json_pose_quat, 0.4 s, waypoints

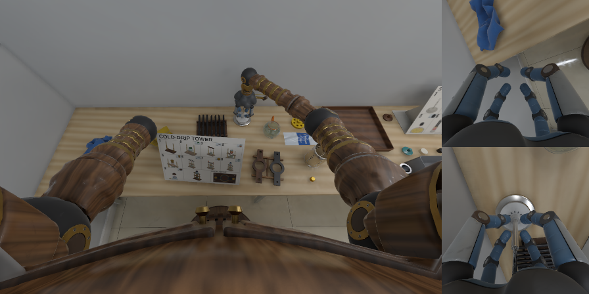R 785 -157 75, 1 -1 -100, -60 80 -1, 37, tips 0 -28 179, 29 0 179, 0 28 179, -28 0 178. L 205 610 212, 37 31 -87, 33 -93 -19, 38, tips 0 29 179, 29 0 179, 0 -29 179, -29 0 179. Base. Camera 101 0 950, 45 -1 -89, -2 -100 0
{"right": {"position": [0.785, -0.157, 0.075], "rotation": [0.002, -0.315, 0.949, -0.006], "gripper": 0.037, "thumb": [0.000, -0.028, 0.179], "index": [0.029, 0.000, 0.179], "middle": [0.000, 0.028, 0.179], "ring": [-0.028, 0.000, 0.178]}, "left": {"position": [0.205, 0.610, 0.212], "rotation": [0.132, -0.958, -0.141, -0.213], "gripper": 0.038, "thumb": [0.000, 0.029, 0.179], "index": [0.029, 0.000, 0.179], "middle": [0.000, -0.029, 0.179], "ring": [-0.029, 0.000, 0.179]}, "base": [0.000, 0.000, 0.000]}

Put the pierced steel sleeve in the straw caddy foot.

{"right": {"position": [0.785, -0.158, 0.218], "rotation": [0.001, -0.315, 0.949, -0.005]}, "left": {"position": [0.205, 0.610, 0.213]}}
